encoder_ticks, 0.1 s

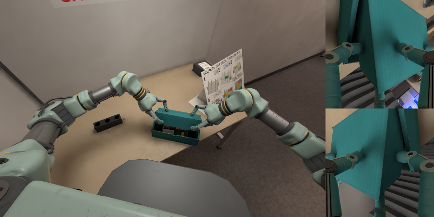R joints 54 38 -61 103 -120 83 -8, 484 -75 135, 3 58 -81, -79 -48 -37, 65, tips 0 -41 146, 35 20 147, -34 21 147. L joints 55 40 -61 99 -115 85 -19, 491 100 135, -2 -59 -81, 75 -54 38, 65, tips 0 41 147, 35 -21 147, -35 -20 147. Torso joints 435. Base. Camera 102 15 666, 63 12 -77, 19 -98 0
2662,2486,1355,3220,677,2988,1961,65,0,-41,146,35,20,147,-34,21,147,2674,2506,1355,3170,734,3011,1836,65,0,41,147,35,-21,147,-35,-20,147,435,0,0,2048

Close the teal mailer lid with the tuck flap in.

2647,2495,1327,3283,583,2959,2000,49,0,-39,146,32,18,146,-33,19,146,2652,2521,1339,3240,652,2966,1874,50,0,40,147,33,-19,146,-31,-19,146,435,0,0,2048
